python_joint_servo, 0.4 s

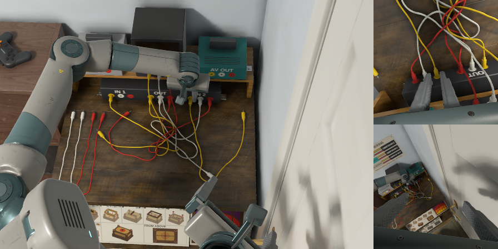R joints 35 137 30 125 -30 64 -126, 305 -222 677, 66 30 -69, 5 -93 -36, 128. L joints 91 34 -110 78 -103 69 83, 761 301 86, 23 17 -96, -56 83 1, 20. Torso joints 792. Base. Camera -41 -419 1527, 41 38 -83, 66 -75 -1
right.servo_j([0.606, 2.383, 0.532, 2.189, -0.530, 1.110, -2.202])
right.gripper.move(0.128)
left.servo_j([1.589, 0.589, -1.923, 1.359, -1.789, 1.201, 1.452])
left.gripper.move(0.020)
torso.move(0.792)
base.move(0.000, 0.000, 0.000)

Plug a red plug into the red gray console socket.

right.servo_j([0.605, 2.386, 0.531, 2.189, -0.528, 1.108, -2.203])
left.servo_j([1.712, 0.688, -1.870, 1.426, -1.491, 1.436, 0.913])
